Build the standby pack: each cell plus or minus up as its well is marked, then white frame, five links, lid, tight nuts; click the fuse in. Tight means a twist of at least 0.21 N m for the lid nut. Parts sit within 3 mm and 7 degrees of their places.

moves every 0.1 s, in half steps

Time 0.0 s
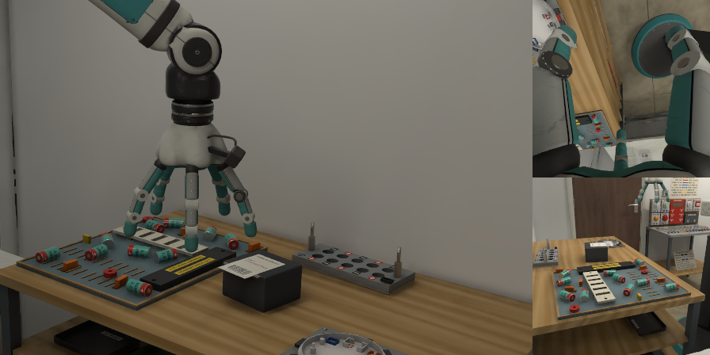C515 R477594522500600500402500522158t500410647i585472647m553573647r447573647l415472647e391480503

hold
B503497497
B512491489
B523482478
B533474469
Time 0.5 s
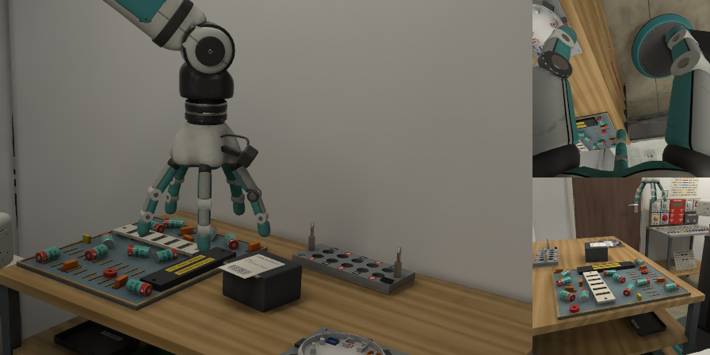C515 R484594522501600500404500526158t500410647i585472647m553573647r447573647l415472647e397480507

B540468462
B545464458
B545463456
B543465458
B538469463
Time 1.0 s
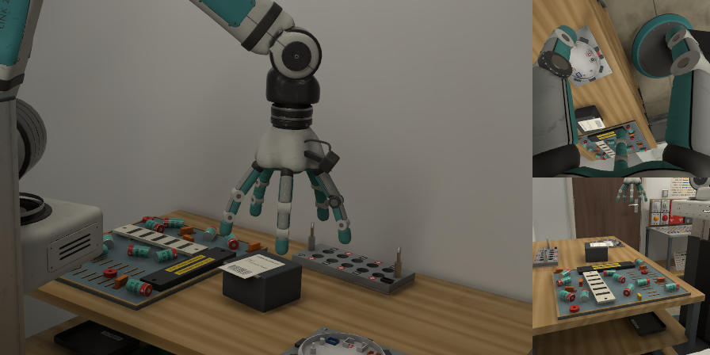C515 R514595522500600500409500541158t500410647i585472647m553573647r447573647l415472647e424480520

B530476471
B520484481
R492496496 B509493491
hold
hold
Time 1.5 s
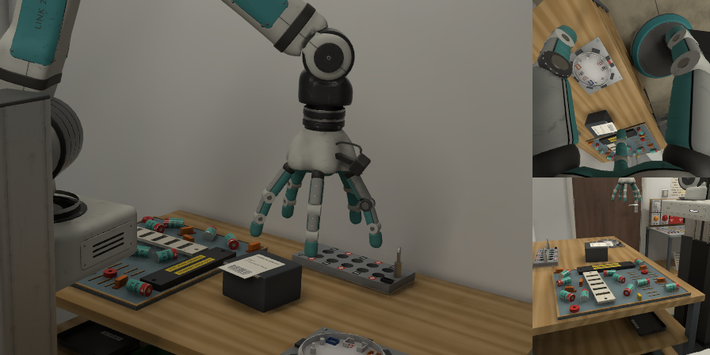C515 R523594520500600500411500545158t500410647i585472647m553573647r447573647l415472647e435480524

hold
hold
hold
hold
hold
hold
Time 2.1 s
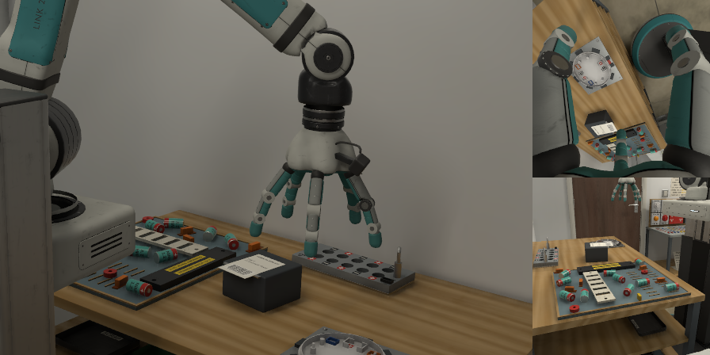C515 R523595521500600500411500545158t500410647i585472647m553573647r447573647l415472647e436480524

R500508500e500510500
R500524500e500526500
R500538500e500538500
R498540501e498542501
R497530500e497534500
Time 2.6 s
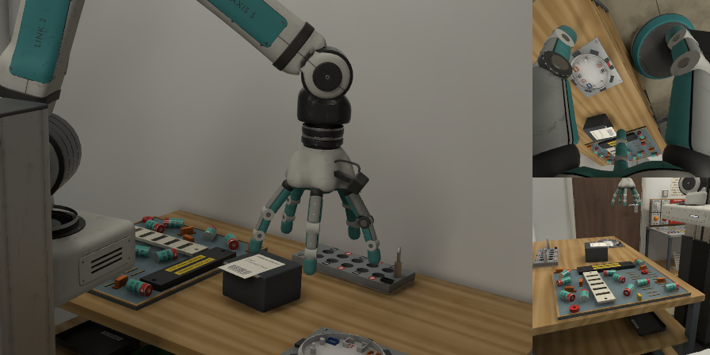C515 R523602521500600500411500545158t500410647i585472647m553573647r447573647l415472647e436487524

R499514498e497518500
hold
R500500500
hold
hold
R515510534t500501500i499500500m499499500r501499500l501500500
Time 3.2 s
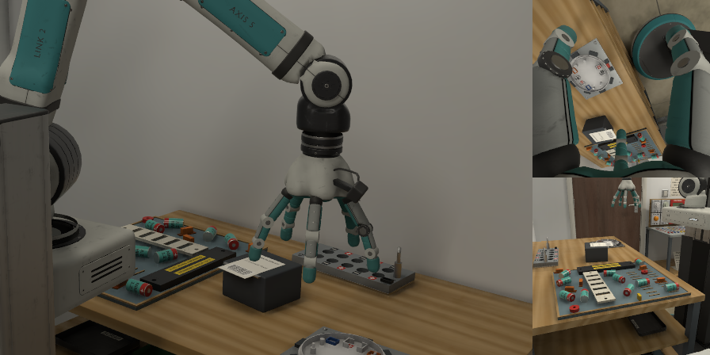C515 R523604521500600500411500545158t500410647i585472647m553573647r447573647l415472647e436489524

R531518568502498499500t500504500i496501500m497496500r503496500l504501500
R539522581502498496500t500508500i493503500m496494500r504494500l507502500
R540522583t500510500i491503500m495492500r505492500l509503500
R537522583503498498500t500510500i490503500m494492500r506492500l510504500
R536522581505498496500t500508500i490503500m494491500r506491500l510504500
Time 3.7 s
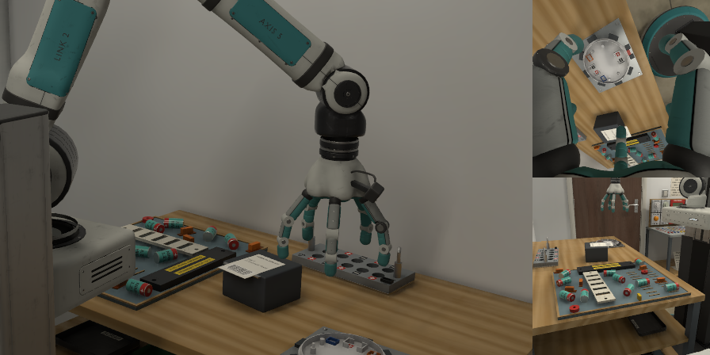C515 R533610542502600501410501544141t500421647i575476647m546564647r454564647l425475647e447492529

R536522581t500506500i490503500m494491500r506492500l510503500
R538520580502498496500t500505500i490503500m494491500r506491500l510503500
R539520581502498496500t500506500i490503500m493491500r507491500l510503500
R536522581505498496500t500507500i490504500m493491500r507491500l510503500
R536522581t500508500i490504500m493491500r507491500l510503500
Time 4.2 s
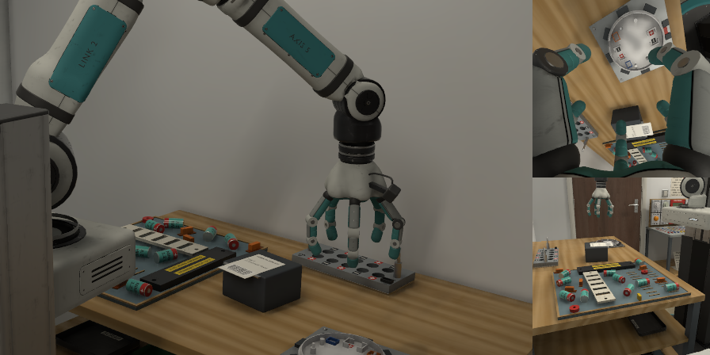C515 R544616565504600503410503543113t500431647i560480647m537550647r463551647l440480647e459498537

R538520580502500496500t500508500i489504500m493491500r506491500l511503500
R538520580503500495500t500508500i489503500m493491500r507491500l511504500
R536522581503498495500t500508500i489503500m493491500r507491500l511504500
R535522580t500508500i489503500m493491500r507490500l511504500
R536520578503498498500t500509500i489504500m493491500r507491500l511504500
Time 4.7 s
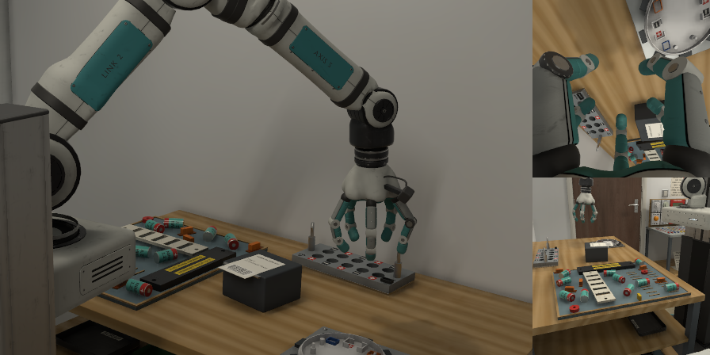C515 R554623587507600504409504542083t500444647i545485647m527537647r473538647l455486647e470508548

R538520580505498496500t500510500i494502500m497495500r503495500l506502500
R536520581503498495500t500511500i495502500m497496500r503496500l505502500
R536520581t500511500
R538520580502498496500t500504499i492502498m496494498r505494498l508502498
R538522580503498495500t500513495i480507492m488483492r512483492l520506492
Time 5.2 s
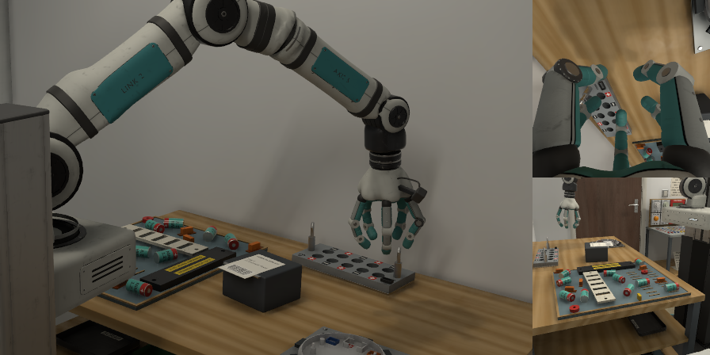C515 R565629610509599506409506540061t500459647i536488647m522530647r478530647l464489647e480522560

R535520580t500503500i501500500m501500500r500501500l500499500
R535520580503500498500t500507499i495502499m497496499r503496499l505502499
R536520578505498496500t500497503i510496504m507509504r493509504l489497504
R536518574t500498501m504506502
R530516563502500496500
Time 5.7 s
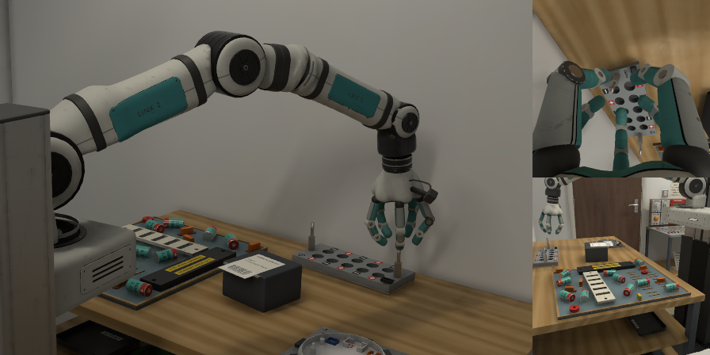C515 R576635632511599508408507539055t500463647i533489646m521528646r480528646l467489646e487545571

R514510537
R503500510i502500500
hold
hold
hold
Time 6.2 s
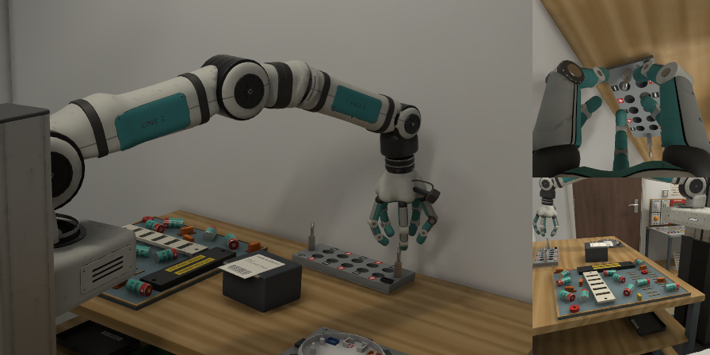C515 R578636637513599509409508540059t500462647i536488647m522530647r478530647l464489647e488552574

hold
R496498498
hold
R496496498
hold
hold
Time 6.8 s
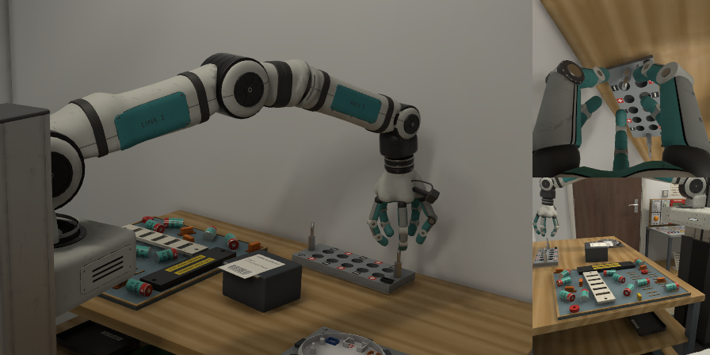C515 R578636637513599509409508540059t500462647i536488647m522530647r478530647l464489647e488551574

hold
R496508501t500504500i496501500m498497500r503497500l504501500
R494522502t500505500i495502500m497496500r504496500l505502500
R494530502t500505500i495502500m497496500r504495500l506502500
R497532500t500505500i495502500m497496500r503495500l506502500
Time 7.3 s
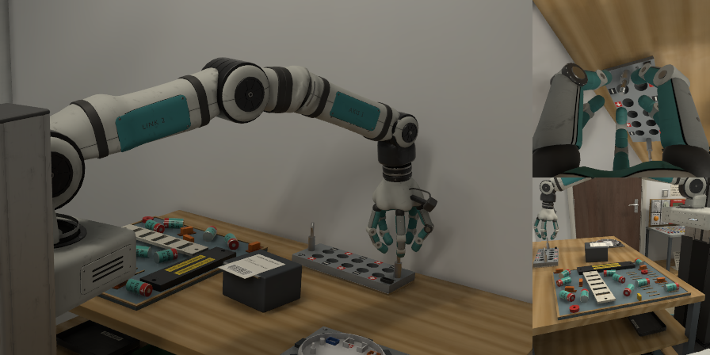C515 R577641638513599509409508540049t500467647i532490647m520527647r481526647l469490647e488553575

R499532498t500505500i495501500m497496500r503495500l506501500
R499532498t500505500i495501500m497496500r503495500l506502500
R497528500t500505500i495501500m497496500r504495500l506502500
R497522500t500505500i495502500m497496500r504495500l506502500
R496518498t500505500i495502500m497496500r504495500l506502500
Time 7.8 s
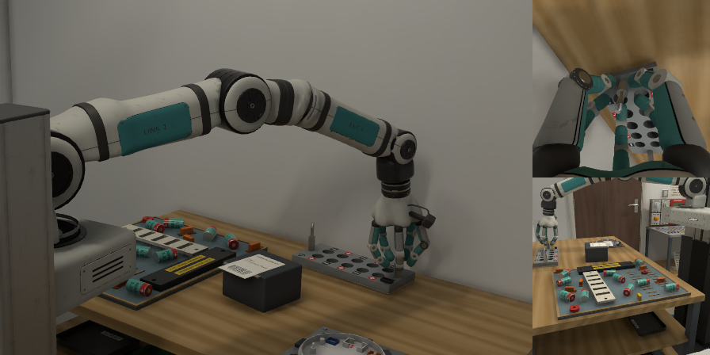C515 R577650638513599509409508540034t500475647i525492647m516521647r486519647l477493647e489558575

R498512497t500505500i495502500m497496500r504495500l506502500
R499508498t500505500i494502500m497495500r504495500l506502500
R499504498t500505500i494502500m496495500r504495499l506502499
R498502497t500505500i494502499m496495499r504494499l506502499
R498500497t500505500i494502499m496495499r503495499l506502499
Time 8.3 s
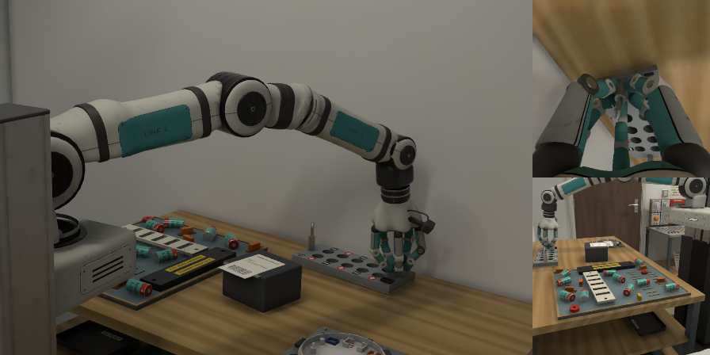C515 R577652638513599509409508540017t500483647i517495647m511515647r491512647l485495647e490559575

Rt500505500i494502500m497495500r503496500l505502500
R497498500t500505500m497496500r500500499l500500499
Rt500501500i500500499m497496500
Rt500506496i491503494m495493495r506491494l510503494
Rt500512492i483506489m490486489r512483489l520506489
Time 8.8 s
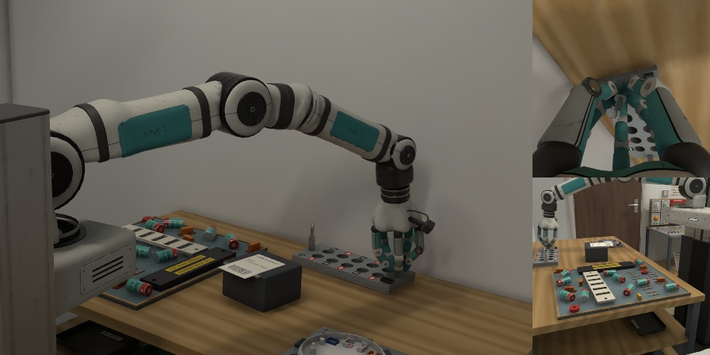C515 R577652638513599509409508540011t500486647i514495646m508511647r492511646l487496646e490559575

R496500495r511484490
R493498491t500512493r510486490l517506490
R490498487t500513492i483506489m490487489r510485489l518506488
R488498484t500515491i481507487m488485487r512483487l522507486
R488498484t500517490i479507486m487483486r514481485l524508484
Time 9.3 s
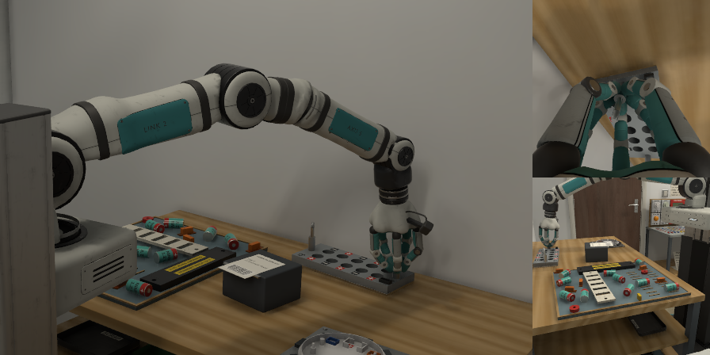C515 R576652636513599509409508540010t500486646i513496646m507510646r492510646l487496647e489556575

R489498483i479507485r514481484l524508483
R489498483
R488498484
R488498484
R489498483
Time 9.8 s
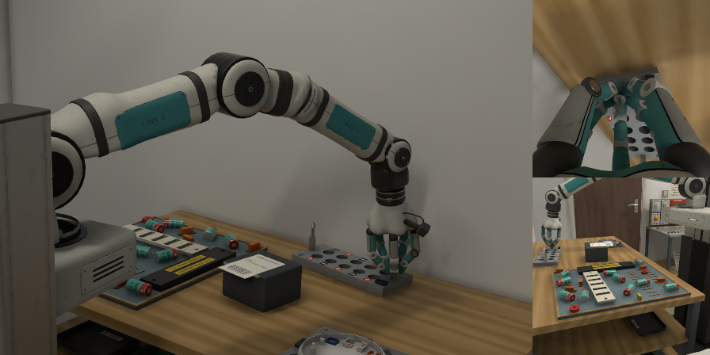C515 R574652634513599509409508540010t500486646i512496645m506511646r492509646l487496647e488551574

R489498483
R489498483t500517489i479505486m489482486
R489498483
R489498483
R489498483
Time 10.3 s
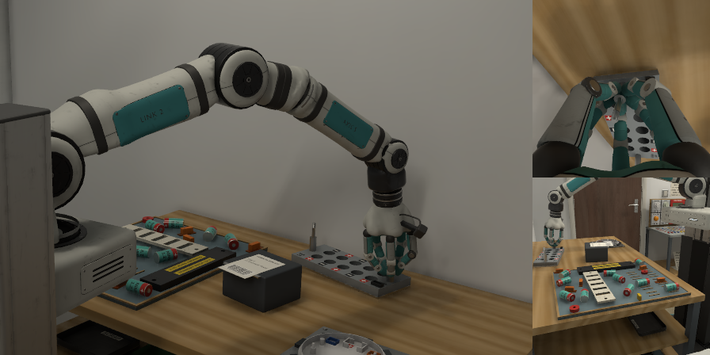C515 R572652631513599509409508540010t500486646i512497645m506511646r492509646l488495647e488547572

R490498485
R490498485i479504486m490482486r516482484l524510483
R490498485
R490498485
R492498486t499517490i479502487m491481486l523511483
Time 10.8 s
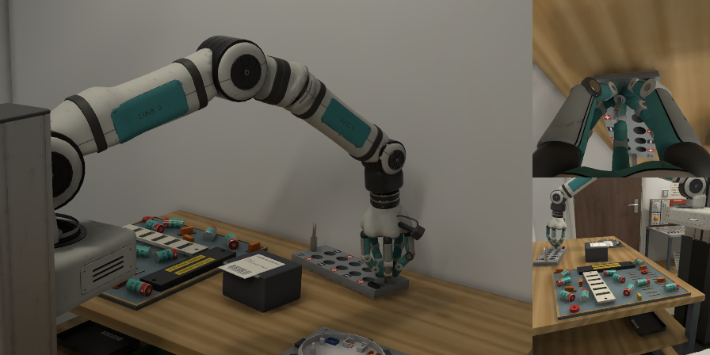C515 R570652629513599509409508540010t500487646i512497645m506511646r491509646l488495647e487544571

hold
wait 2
R499496496500498500500t499509495i489501494m495490494r509491493l512506493
R498496497t500500499i499500500m500499500r500499500l501500500
R499494498t500499500i501500500m500501500r500501500l499500500
R499494498
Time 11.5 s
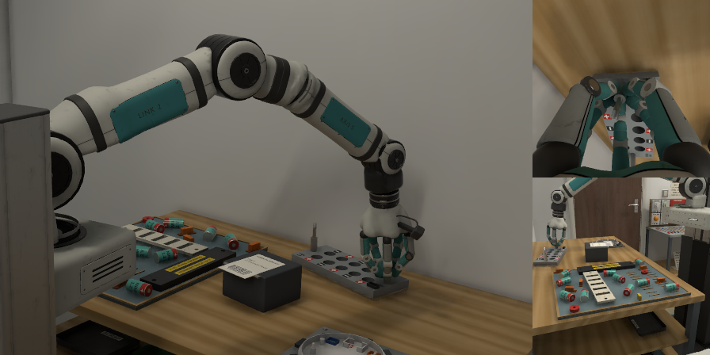C515 R570652628513599509408508539013t500485647i514497646m506513647r490510647l486494648e487543571

R499488498t500500499i500499499m501500499r500500499l500500499
R497480500t500499499i501499499m501500499r500500499l500500499
R497468500t500495499i504498499m503503499r497504499l496499499
R499458498t500490500i510496500m506507500r495509499l491497499
R499450498t500489501i511495501m508509501r494511500l488497500
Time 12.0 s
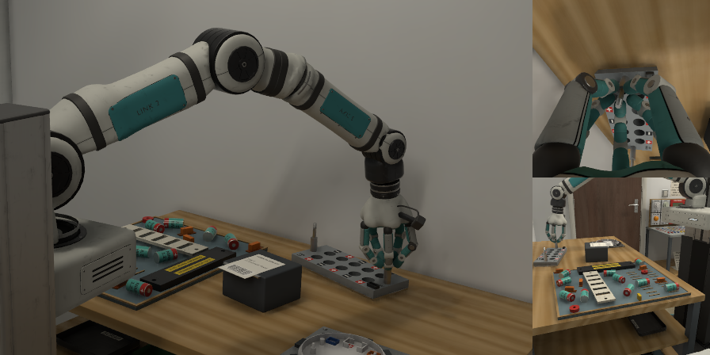C515 R570646629513599509408508539021t500480646i518495645m509515645r488514646l483494646e486540570

R496448501t500489501i512495502m509510502r494511501l488497501
R485454517498500501500t500490501i512496501m508510501r494510501l489497501
R470468534t500489500i512496500m508510500r493510500l489497500
R453482557498500504500i508497500r495507500
R439492574498500507500
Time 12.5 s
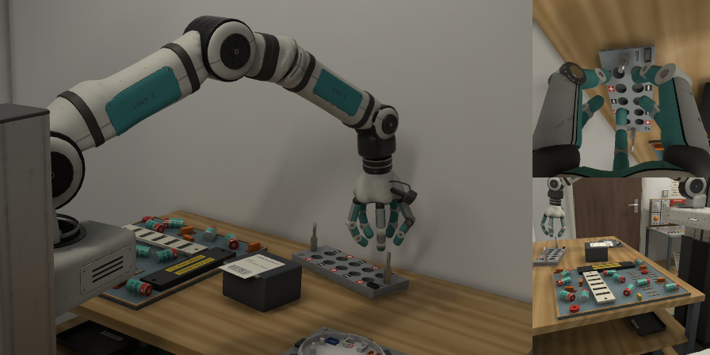C515 R564636636511599508408507539056t500463647i535489646m521529646r479529646l466489647e482536573

R435498582497500505500t500499500
R435498582498500504500
R434498581498500504500
R434498581498500507500
R437496578
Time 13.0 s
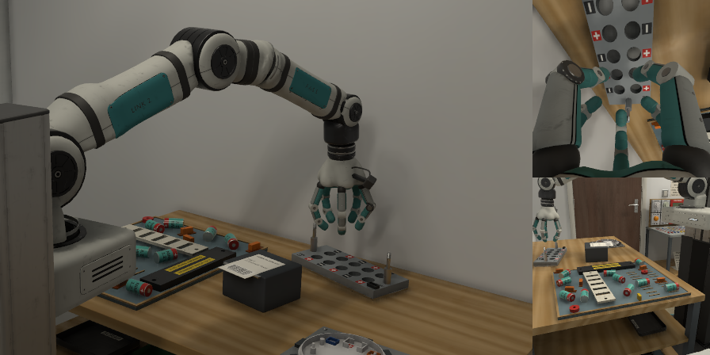C515 R546636659506600505408504539060t500462647i536488646m522531646r478530647l464489646e475543585

R440498573498500504500
R450498560498500504500
R464498544
R482498522501500502500
R494498505
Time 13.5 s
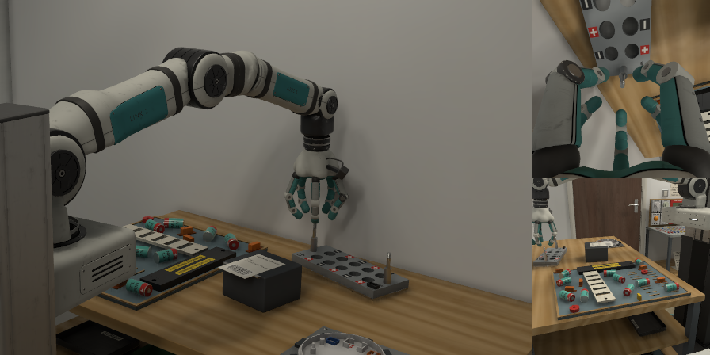C515 R535636674504600504408502539060t500462647i536488646m522531646r478530647l464489646e471551592

hold
hold
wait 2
R502498496
hold
hold
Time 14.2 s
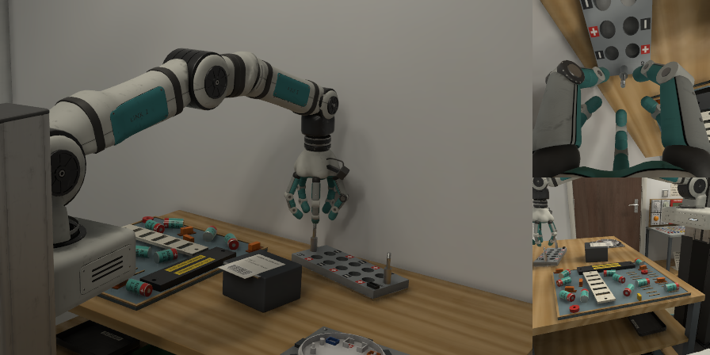C515 R535636674504600504408502539060t500462647i536488646m522531646r478530647l464489646e471552592

hold
R498510497t500504500i497501500m499498500r502497500l503501500
R498524497t500505500i496502500m498496500r503496500l504501500
R499532498t500505500i496502500l504501500
R500532497t500505500i496502500m497497500r503496500l504501500
